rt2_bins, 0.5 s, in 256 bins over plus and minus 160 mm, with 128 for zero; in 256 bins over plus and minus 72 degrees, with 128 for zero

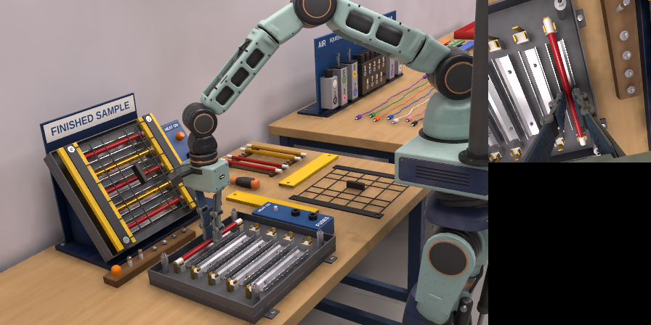R 441 422 60, 0 0 -100, 100 1 0, 17. Base. Camera -433 1346 714, 59 -72 -36, -79 -61 -8

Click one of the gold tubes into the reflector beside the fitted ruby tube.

0 129 122 144 128 128 127 219 128 128 128
